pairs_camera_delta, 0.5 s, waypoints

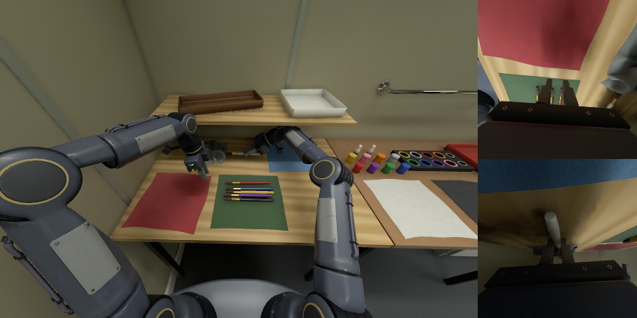R 39 -33 821, -77 44 47, -5 69 -73, 14. L -133 58 624, 17 73 66, 2 -67 74, 21. Base. Head 0 42. Camera 549, 0 -74 -67

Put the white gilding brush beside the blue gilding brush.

R: position x=+8 y=+111 z=-161 rotation rx=+0.8 ry=-1.2 rz=-0.8 grip=-3 | L: position x=+0 y=+0 z=+0 | head pan=+0.0 tilt=+0.1
